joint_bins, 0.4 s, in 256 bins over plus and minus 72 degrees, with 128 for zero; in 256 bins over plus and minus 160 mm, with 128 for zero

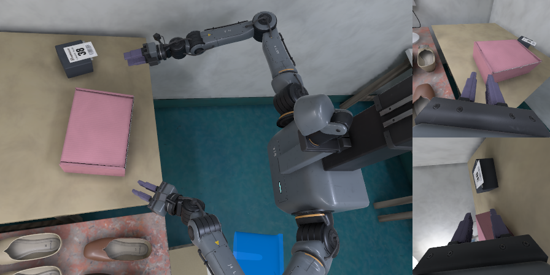R joints 100 85 -122 98 4 -4 -4, 626 -501 133, 94 15 -32, -31 -10 -95, 40. L joints 115 39 -123 121 -19 -35 -55, 577 46 185, 76 -46 -47, -52 -86 0, 24. Torso joints 300. Base. Camera 625 241 1173, -27 -35 -90, -96 6 26

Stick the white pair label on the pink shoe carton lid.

112 107 129 85 148 152 140 110 128 128 128 128 128 128 128 65 128 128 128 128
